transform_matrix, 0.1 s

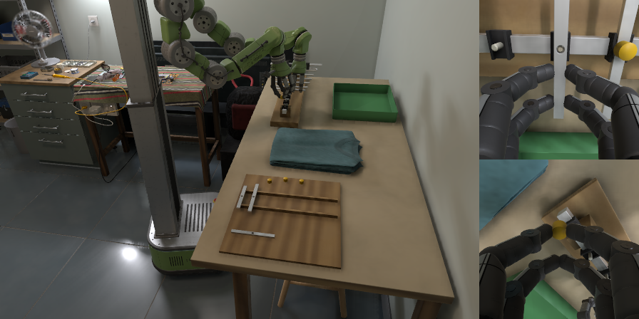R 502 -29 163, 18 -5 -98, -62 77 -15, 11, tips 18 -13 146, 18 14 146, -18 5 145, -18 -6 145. L 593 147 109, -3 1 -100, 26 96 0, 7, tips 18 12 146, 18 -11 146, -18 -11 146, -18 12 146. Base. Camera 248 -1570 827, 2 84 -54, 100 -5 -4
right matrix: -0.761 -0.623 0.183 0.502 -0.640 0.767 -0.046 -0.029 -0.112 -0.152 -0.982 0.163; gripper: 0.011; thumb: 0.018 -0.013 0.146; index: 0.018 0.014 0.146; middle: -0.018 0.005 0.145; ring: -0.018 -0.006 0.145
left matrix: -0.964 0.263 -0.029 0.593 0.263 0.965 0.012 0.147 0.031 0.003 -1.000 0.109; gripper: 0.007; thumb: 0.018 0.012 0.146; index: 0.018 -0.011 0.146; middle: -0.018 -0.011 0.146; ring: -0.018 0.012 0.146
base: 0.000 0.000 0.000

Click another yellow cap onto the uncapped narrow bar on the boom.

right matrix: -0.761 -0.623 0.183 0.502 -0.640 0.767 -0.045 -0.029 -0.112 -0.152 -0.982 0.163; gripper: 0.000; thumb: 0.018 -0.001 0.142; index: 0.018 -0.002 0.139; middle: -0.018 -0.008 0.138; ring: -0.018 0.008 0.138
left matrix: -0.964 0.263 -0.028 0.593 0.263 0.965 0.011 0.147 0.029 0.003 -1.000 0.102; gripper: 0.000; thumb: 0.018 0.000 0.141; index: 0.018 0.006 0.138; middle: -0.018 0.005 0.139; ring: -0.018 -0.004 0.139
